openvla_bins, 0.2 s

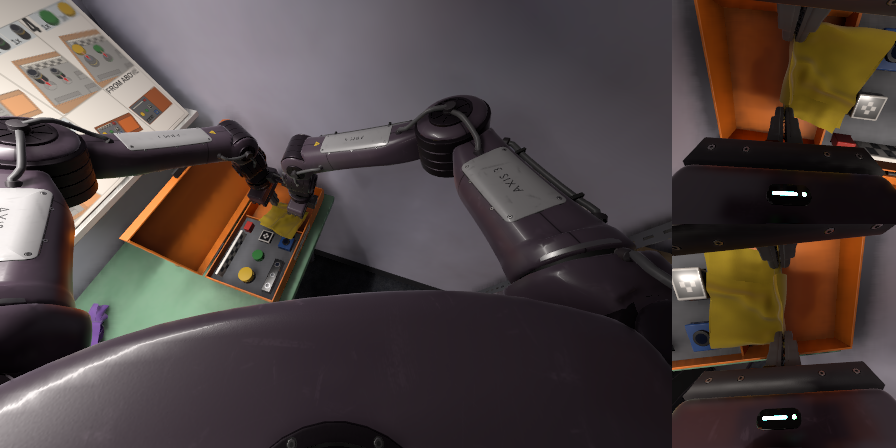R -112 -47 744, -13 31 94, 31 -89 34, 2. L -208 -77 760, 6 38 92, -31 89 -34, 2. Base. Head -6 62. Camera 709, 0 -47 -88

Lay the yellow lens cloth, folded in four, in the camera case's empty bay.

132 123 140 132 128 128 6 131 123 140 132 130 127 5 128 128 128 128 128
